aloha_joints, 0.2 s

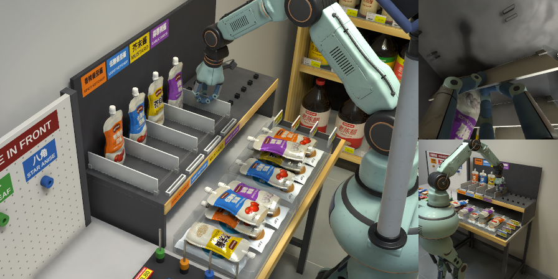R joints 14 39 85 2 40 -138, 594 -145 212, 18 -4 -98, -54 83 -13, 5, tips 0 -12 147, -5 9 142, -10 -1 145. Torso joints 305. Base. Camera -100 1261 1214, 34 -72 -60, -89 -46 4
[0.236, 0.684, 1.487, 0.037, 0.691, -2.416, 0.04, 0.000, -0.012, 0.147, -0.005, 0.009, 0.142, -0.010, -0.001, 0.145, 0.305, 0.000, 0.000, 0.000]

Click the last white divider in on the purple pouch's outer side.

[0.238, 0.683, 1.488, 0.040, 0.693, -2.418, 0.05, 0.000, -0.016, 0.147, -0.001, 0.010, 0.142, -0.013, 0.001, 0.145, 0.305, 0.000, 0.000, 0.000]
